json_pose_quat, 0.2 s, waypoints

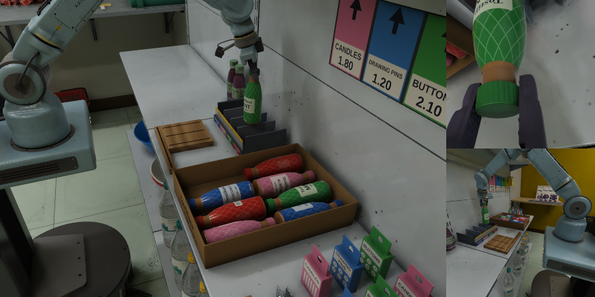R 687 -47 247, 28 -14 -95, 44 90 -1, 31. Camera 232 -979 641, 29 79 -54, 94 -35 -1
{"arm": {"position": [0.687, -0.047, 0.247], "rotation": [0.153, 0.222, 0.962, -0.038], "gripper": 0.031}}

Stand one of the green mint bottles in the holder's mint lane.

{"arm": {"position": [0.721, -0.022, 0.245], "rotation": [0.162, 0.252, 0.953, -0.044], "gripper": 0.022}}
